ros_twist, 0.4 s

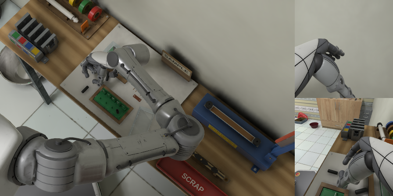R 451 -81 43, -51 12 -85, 27 96 -2, 7, tips 17 34 122, 18 68 123, 7 47 80, -11 43 71. L 443 55 699, 36 -89 -28, -91 -26 -33, 104, tips 9 10 133, 25 -112 135, 7 -113 135, -11 -113 131. Camera -12 -516 1665, 29 13 -95, 44 -90 1

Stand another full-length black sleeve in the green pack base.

right_twist: {linear: {x: 0.000, y: 0.004, z: -0.003}, angular: {x: 0.02, y: 0.01, z: 0.02}}
right_gripper: {position: 0.007}
right_thumb: {thumb_x: 0.000, thumb_y: 0.000, thumb_z: 0.000}
right_index: {index_x: 0.000, index_y: 0.000, index_z: 0.000}
right_middle: {middle_x: 0.000, middle_y: 0.000, middle_z: 0.000}
right_ring: {ring_x: 0.000, ring_y: 0.000, ring_z: 0.000}
left_twist: {linear: {x: -0.001, y: 0.000, z: 0.000}, angular: {x: 0.00, y: 0.00, z: 0.00}}
left_gripper: {position: 0.104}
left_thumb: {thumb_x: 0.000, thumb_y: 0.000, thumb_z: 0.000}
left_index: {index_x: 0.000, index_y: 0.000, index_z: 0.000}
left_middle: {middle_x: 0.000, middle_y: 0.000, middle_z: 0.000}
left_ring: {ring_x: 0.000, ring_y: 0.000, ring_z: 0.000}
